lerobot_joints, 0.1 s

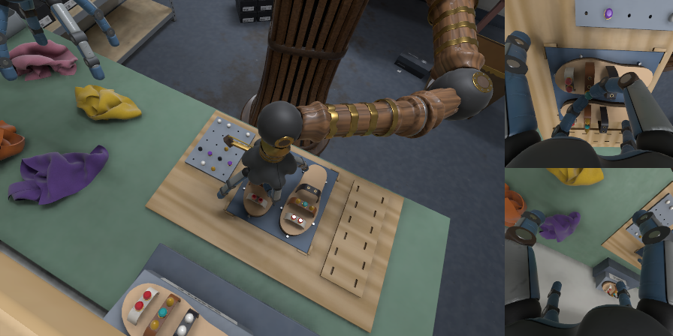R joints 93 92 -68 109 95 -95 -43, 555 -607 350, 28 1 -96, 47 87 14, 195, tips 0 -110 179, 109 0 179, 0 109 179, -109 0 179. L joints 6 79 -83 80 78 -95 100, 686 -135 103, 0 1 -100, -89 -46 0, 12, tips 0 16 162, 128 0 170, 0 -16 162, -129 0 170. Torso joints 265. Camera 945 -174 743, -42 0 -91, -13 99 6
{"right_j1.pos": 93.2, "right_j2.pos": 92.1, "right_j3.pos": -67.5, "right_j4.pos": 109.4, "right_j5.pos": 95.1, "right_j6.pos": -94.6, "right_j7.pos": -43.2, "right_grip.pos": 100, "right_thumb_x.pos": 0.0, "right_thumb_y.pos": -109.6, "right_thumb_z.pos": 178.9, "right_index_x.pos": 109.4, "right_index_y.pos": 0.0, "right_index_z.pos": 179.0, "right_middle_x.pos": 0.0, "right_middle_y.pos": 109.4, "right_middle_z.pos": 179.0, "right_ring_x.pos": -109.4, "right_ring_y.pos": 0.0, "right_ring_z.pos": 179.0, "left_j1.pos": 6.4, "left_j2.pos": 79.0, "left_j3.pos": -83.1, "left_j4.pos": 80.4, "left_j5.pos": 77.7, "left_j6.pos": -94.9, "left_j7.pos": 100.1, "left_grip.pos": 6, "left_thumb_x.pos": 0.0, "left_thumb_y.pos": 15.5, "left_thumb_z.pos": 161.9, "left_index_x.pos": 128.3, "left_index_y.pos": 0.0, "left_index_z.pos": 169.9, "left_middle_x.pos": -0.1, "left_middle_y.pos": -15.7, "left_middle_z.pos": 162.0, "left_ring_x.pos": -128.6, "left_ring_y.pos": 0.0, "left_ring_z.pos": 169.9, "t1.pos": 265.2}

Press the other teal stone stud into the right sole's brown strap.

{"right_j1.pos": 93.2, "right_j2.pos": 92.1, "right_j3.pos": -67.5, "right_j4.pos": 109.5, "right_j5.pos": 95.1, "right_j6.pos": -94.7, "right_j7.pos": -43.2, "right_grip.pos": 100, "right_thumb_x.pos": 0.0, "right_thumb_y.pos": -109.6, "right_thumb_z.pos": 178.9, "right_index_x.pos": 109.4, "right_index_y.pos": 0.0, "right_index_z.pos": 179.0, "right_middle_x.pos": 0.0, "right_middle_y.pos": 109.4, "right_middle_z.pos": 179.0, "right_ring_x.pos": -109.4, "right_ring_y.pos": 0.0, "right_ring_z.pos": 179.0, "left_j1.pos": 6.4, "left_j2.pos": 78.6, "left_j3.pos": -83.3, "left_j4.pos": 80.5, "left_j5.pos": 77.4, "left_j6.pos": -94.7, "left_j7.pos": 100.1, "left_grip.pos": 4, "left_thumb_x.pos": 0.0, "left_thumb_y.pos": 14.2, "left_thumb_z.pos": 161.1, "left_index_x.pos": 128.4, "left_index_y.pos": 0.0, "left_index_z.pos": 169.8, "left_middle_x.pos": -0.2, "left_middle_y.pos": -14.2, "left_middle_z.pos": 160.9, "left_ring_x.pos": -129.5, "left_ring_y.pos": 0.0, "left_ring_z.pos": 169.9, "t1.pos": 265.2}
